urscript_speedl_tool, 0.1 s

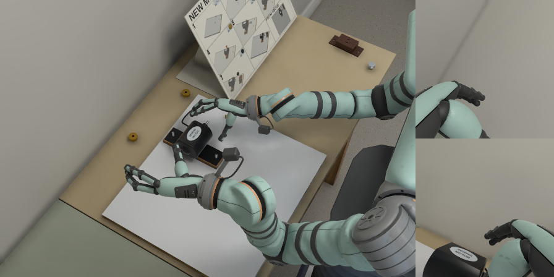R -1 1234 918, -65 72 -25, -74 -50 45, 81, tips 13 -10 103, 18 89 104, 3 88 106. L -102 919 606, -52 16 84, 85 1 53, 81, tips 13 10 103, 18 -89 104, 3 -89 105. Base. Camera 1336, 0 82 58, 100 0 0

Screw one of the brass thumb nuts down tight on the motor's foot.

speedl(in_tool([0.001, 0.000, -0.072, 0.00, 0.00, 0.00]), a=5) # right
rq_move(0) # right
set_thumb([0.000, 0.000, 0.000]) # right
set_index([0.000, 0.000, 0.000]) # right
set_middle([0.000, 0.000, 0.000]) # right
speedl(in_tool([0.000, 0.000, 0.000, 0.00, 0.00, 0.00]), a=5) # left
rq_move(0) # left
set_thumb([0.000, 0.000, 0.000]) # left
set_index([0.000, 0.000, 0.000]) # left
set_middle([0.000, 0.000, 0.000]) # left
set_base([0.000, 0.000, 0.00])
